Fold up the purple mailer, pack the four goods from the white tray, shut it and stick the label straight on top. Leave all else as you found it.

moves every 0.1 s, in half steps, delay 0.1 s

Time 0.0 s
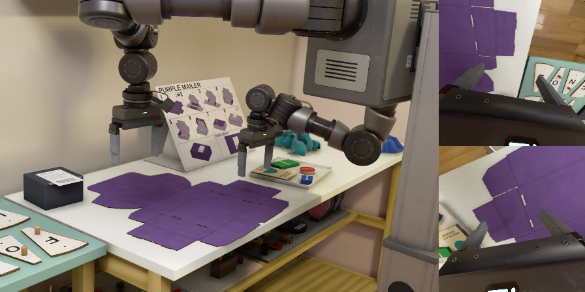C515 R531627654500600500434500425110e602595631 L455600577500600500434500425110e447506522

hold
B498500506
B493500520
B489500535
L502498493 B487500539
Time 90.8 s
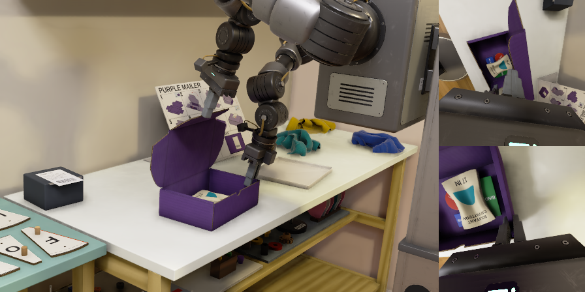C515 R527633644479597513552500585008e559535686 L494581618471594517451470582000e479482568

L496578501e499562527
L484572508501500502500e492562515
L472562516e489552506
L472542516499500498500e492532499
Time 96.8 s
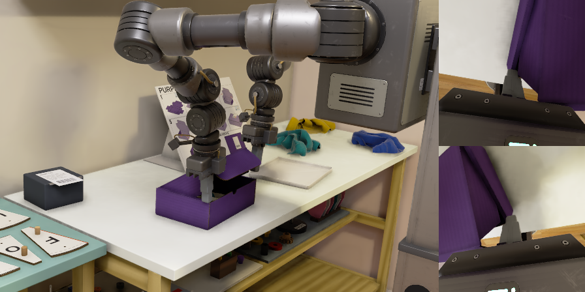C515 R531623650493599488575513564000e573530699 L498628591506599512552486585000e461523545

R472494526492576491500
R469496523495576491540
R470498520497576490540
R470502514497574490540
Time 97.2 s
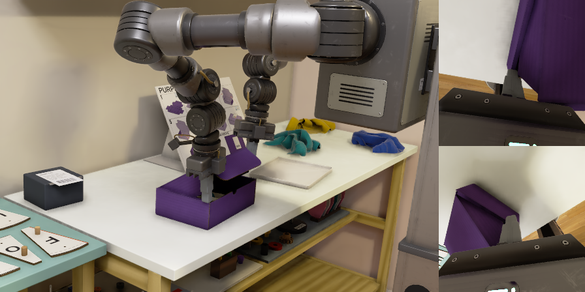C515 R526622654492599488597510524000e573530699 L498628591506599512552486585000e461523545

R472502510497576490540
R472504507500576490540
R471502509500576490540
R472504507498570491540e483506486
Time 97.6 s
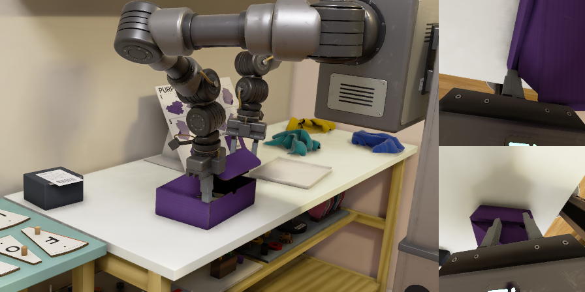C515 R521623656494599490596503473054e571532697 L498628591506599512552486585000e461523545

R482502507498546494540
R493502504500520497533
hold
hold
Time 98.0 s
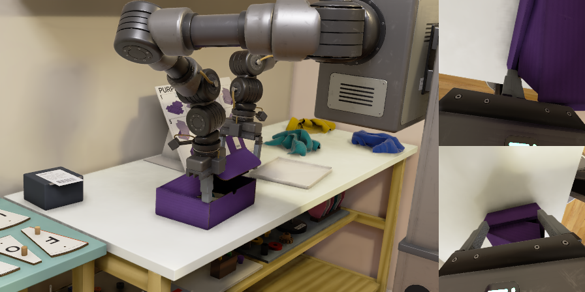C515 R518623656495599491585500448109e568533695 L498628591506599512552486585000e461523545

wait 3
R497502503
R495504504
hold
hold
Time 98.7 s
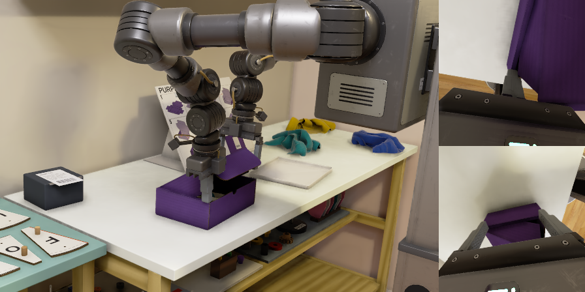C515 R518623657495599491585500448108e568533695 L498628591506599512552486585000e461523545

hold
R491508486
R487516475
R488524479
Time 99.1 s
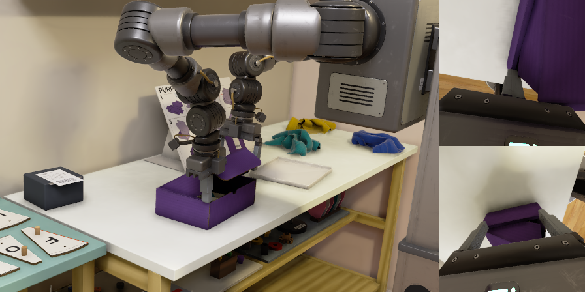C515 R517624655495599491585500448108e568534694 L498628591506599512552486585000e461523545

R494528492 L493504501499494498500
R498532501 L488470495497472497500e495472491
R498530501 L482432491498446494500
R498522501 L480404488498432491500
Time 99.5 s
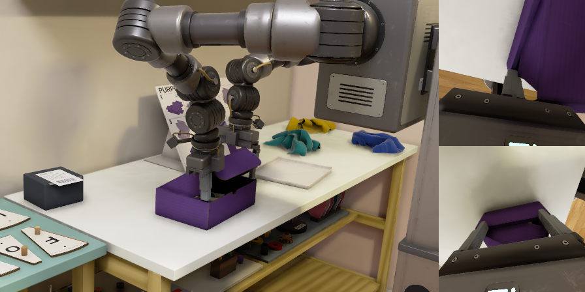C515 R516628653495599491585500448108e566537692 L497624591505599513541486590000e460522544

L481400487498428491500
L481402490496428493500
L483412496498428494540e501426479
L492432509499428493540e505440493
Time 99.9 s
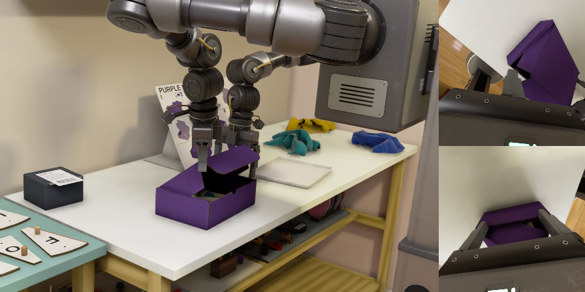C515 R516628653494599491585500448108e566537692 L494603588503599514488486598003e458504536

L501454523501428492540
L508476535500428490540
L510488541501428492538
L517494548501428492500
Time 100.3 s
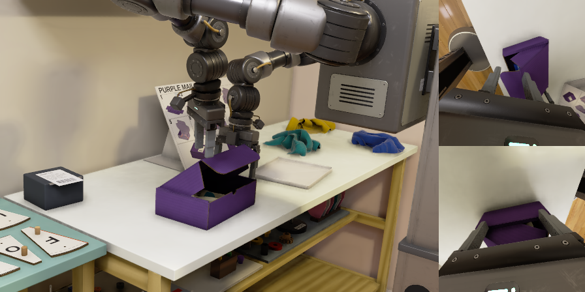C515 R516628653494599491585500448108e566537692 L495596592501599516447487584054e460500538

L521498553501430492500
L532506567501444494500e530500579
L544514581502462496500
L554520590500482497500
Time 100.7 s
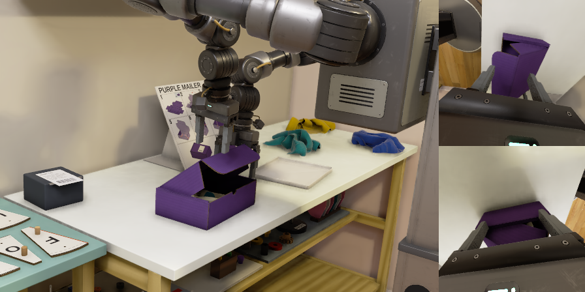C515 R516628653494599491585500448108e566538692 L502596605498599517416489553070e465500555

L553522586
L533516558
L510508525500500500500
R498522501502500499500
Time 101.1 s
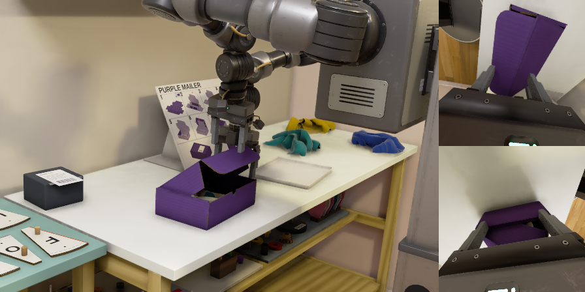C515 R516628653494599490585500448108e566538692 L510599617498599517414490550070e472504567

hold
hold
hold
hold
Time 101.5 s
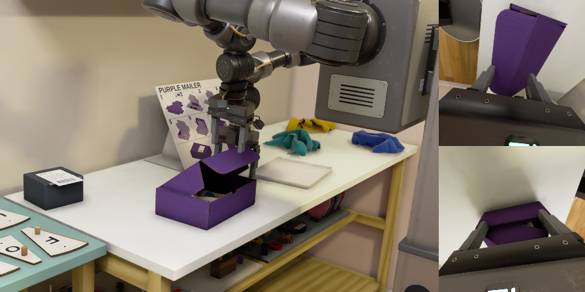C515 R516628653494599490585500448108e566538692 L510599617498599517414490550070e472504567

L493504504
hold
L493504504
hold
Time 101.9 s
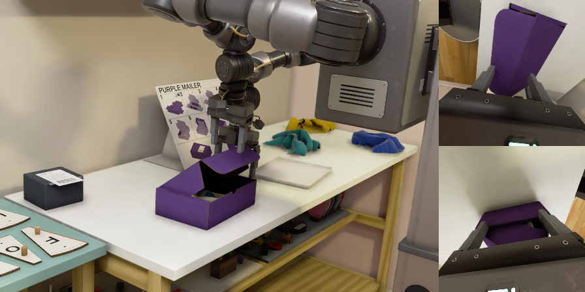C515 R516628653494599490585500448108e566538692 L509599617498599517414490550070e472504567

hold
L497506503
L491522502
L488540502500502500500
L487548503501502502500e498528501
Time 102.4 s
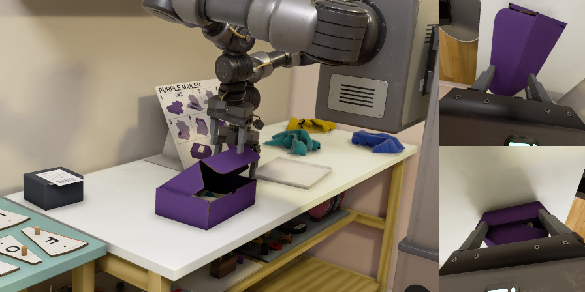C515 R516628653494599490585500448108e566538692 L508602617498599517414490550070e471507567

L488544505503502503500
L486538509504500505500
L483532511505498506500
L477530514505498506500
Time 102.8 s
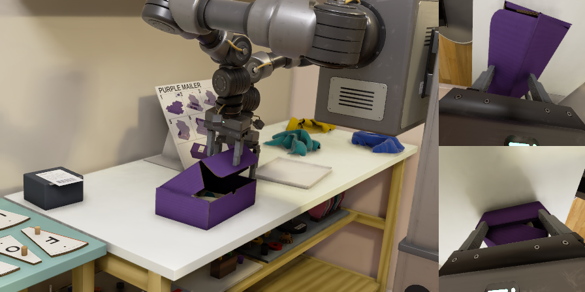C515 R516628653494599490585500448108e566538692 L507609618496598518415487551070e471511568

L474528516502500506500
L474526516501500504500
L476526515502500506500
L486530509508498509500
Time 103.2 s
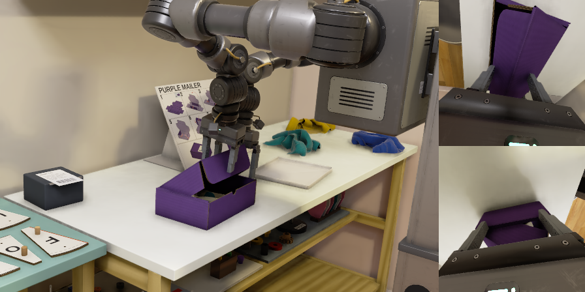C515 R516628653494599491585500448108e566538692 L503614620493598520415483550070e472515568

L500534500510498512500
L511538494511496517500
L517540489508498516507
L533536483506498511500
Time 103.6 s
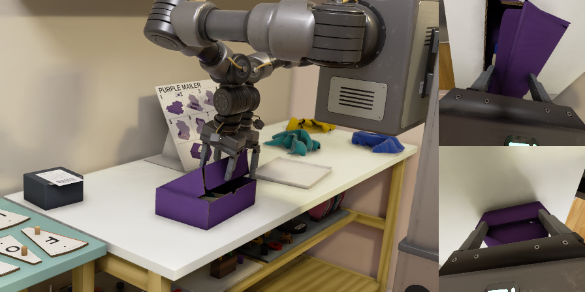C515 R516628653494599491585500448108e566538692 L503619620484595526416473547071e473519570

L546530477504498505500
L543538480
L528548484e517536512
L512552493
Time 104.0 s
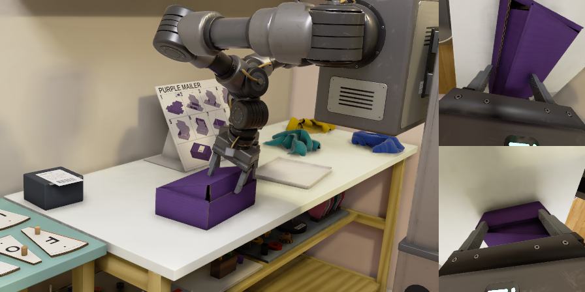C515 R516628653494599490585500448108e566538692 L510626617477593529418465545078e479528576

L503546497
L502532499
hold
hold
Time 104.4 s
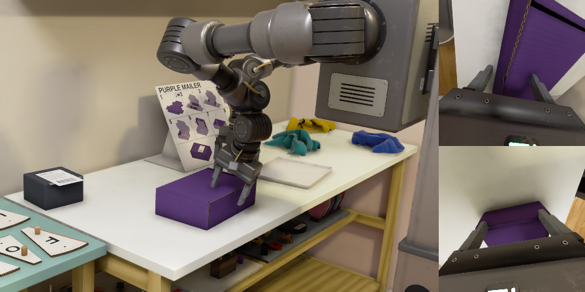C515 R516628653494599490585500448108e566537692 L511632616477593530418465545078e479532576

R512484508 L500466500
R527450517 L494422499497502497460
R551434527 L463406497505504503460
R581442532e563456554 L436426488515508511462e451436447
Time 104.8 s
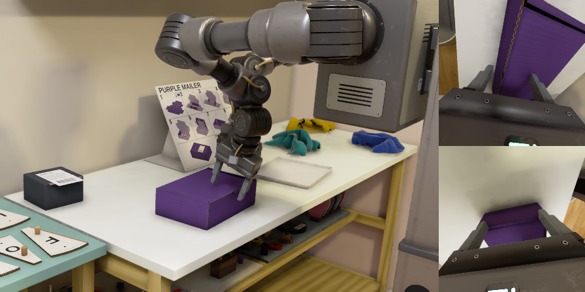C515 R518625655495599491585500448108e568535694 L510626616477593529418466546074e479526576

R596456534e572446555 L408458483521512516500
R595460536e576446551 L389480483524516519500
R593464537 L377496480525516521500
R585466533 L377500480526516522500e432534328
